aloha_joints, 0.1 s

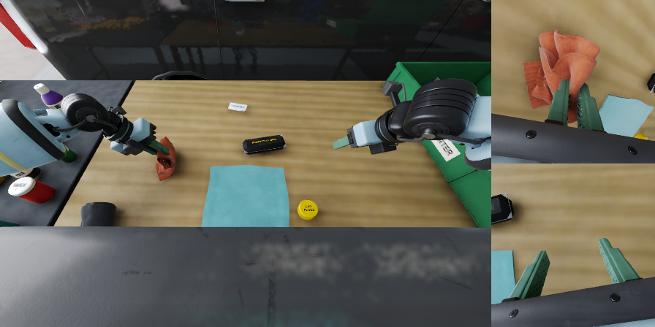R joints 114 69 -97 129 -114 70 54, 468 -287 140, 42 7 -91, 18 -98 1, 65. L joints 90 63 -79 107 -89 61 53, 490 265 66, 14 -41 -90, 20 -88 43, 12. Torso joints 441. Base. Head 0 58. Camera 163 0 518, 53 0 -85, 0 -100 0
[1.575, 1.103, -1.387, 1.859, -1.557, 1.071, 0.917, 0.11, 1.986, 1.197, -1.690, 2.244, -1.988, 1.222, 0.948, 0.59, 0.441, 0.000, 0.000, 0.000, 0.002, 1.010]

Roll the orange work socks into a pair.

[1.512, 1.188, -1.346, 1.866, -1.435, 0.961, 0.814, 0.08, 1.985, 1.197, -1.690, 2.243, -1.988, 1.223, 0.949, 0.59, 0.441, 0.000, 0.000, 0.000, 0.002, 1.009]
